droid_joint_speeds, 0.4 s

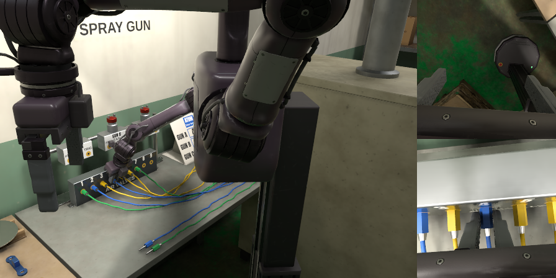R joints 5 61 -31 78 -29 -38 110, 469 -535 68, 36 -35 -87, -71 -71 -1, 16. L joints 15 147 2 112 -84 58 109, 331 389 605, 0 0 -100, 0 -100 0, 110. Torso joints 903. Base. Camera 170 815 846, -8 -91 -40, -100 7 3

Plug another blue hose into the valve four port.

[0.01, 0.00, 0.00, -0.02, -0.01, 0.02, -0.01, 0.74, -0.01, 0.00, 0.00, 0.00, 0.00, 0.00, 0.00, 0.00, 0.000, 0.000, 0.000, 0.000]
